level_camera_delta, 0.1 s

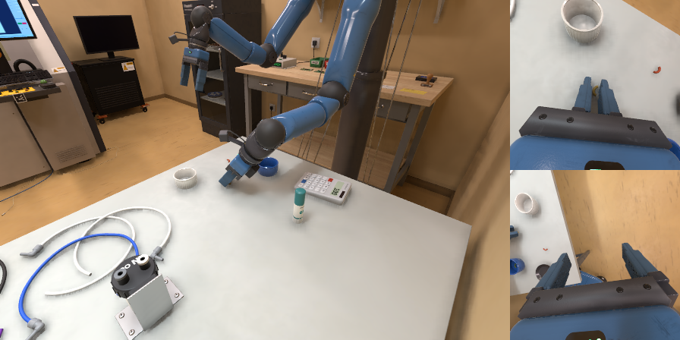R -242 222 940, -26 94 -24, -70 -1 71, 94. L -95 428 615, -58 78 24, 38 0 93, 17. Camera 447, -1 54 84, 100 2 0

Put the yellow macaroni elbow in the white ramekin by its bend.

L500500500500500500489
